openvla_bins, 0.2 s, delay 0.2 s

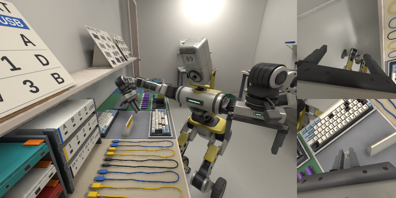R -70 71 871, 50 86 6, -46 32 -83, 17. L 314 134 428, 4 94 35, -82 -17 54, 110. Base. Camera 1239, -4 -94 -35

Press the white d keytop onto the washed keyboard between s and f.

156 134 108 132 103 135 33 128 128 128 128 128 128 255 128 128 128
